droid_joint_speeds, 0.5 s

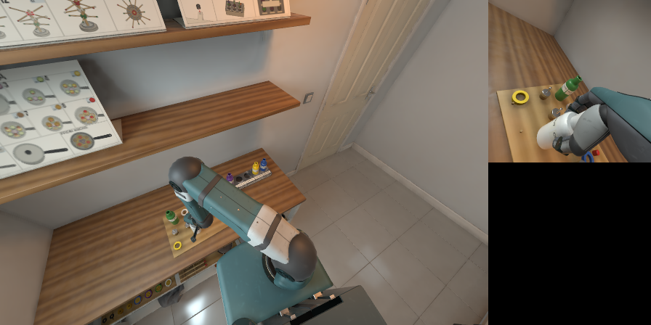R joints -39 65 116 -39 0, 411 307 140, 0 1 -100, 78 63 1, 43, tips 16 17 124, 21 73 125, 4 75 125. Torso joints 931. Base. Camera 13 148 1059, 61 -21 -76, -33 -94 0

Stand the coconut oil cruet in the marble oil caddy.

[0.51, -0.03, 0.20, -0.16, -0.01, 0.71, 0.000, 0.000, 0.000, 0.000, 0.000, 0.000, 0.000, 0.000, 0.000, 0.000, 0.000, 0.000, 0.000]
